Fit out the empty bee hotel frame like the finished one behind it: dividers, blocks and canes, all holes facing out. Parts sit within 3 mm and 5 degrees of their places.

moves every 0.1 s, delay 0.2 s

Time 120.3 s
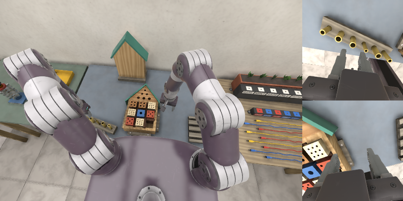C562 R526703346500600499596500470065e530580321 L399699330500600500599500488030e412575314

R553500515500504499500
R553500515500504499500
R553501516501504499500
R553501515501504500500
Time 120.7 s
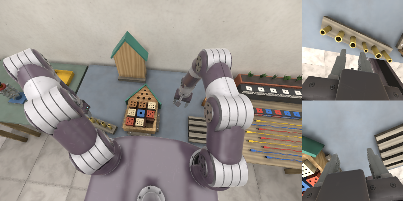C561 R548703352500600499594499465065e546581324 L399699330500600500599500488030e412575314

R553501515500504500500
R552502515500504499500
R552503515500505499500
R553504515501505499500
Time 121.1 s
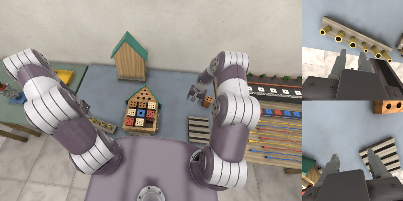C561 R570703359499600499591500459065e561585325 L399699330500600500599500488030e412575314

R552505515501504499500
R550507514500504499500
R545509512500504499500
R529513508
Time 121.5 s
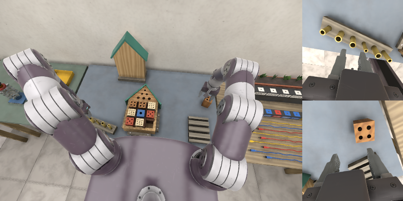C562 R591705366499600499588500453065e574593325 L399699330500600500599500488030e412575314

R512515503
R502510500
R500503499
hold
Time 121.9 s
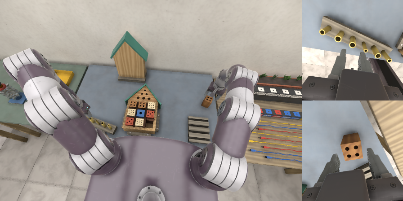C562 R601711368500600498587499451065e580604325 L398699330500600500599500488030e411575314

hold
R500505499501500500500
R500510499
R500515499
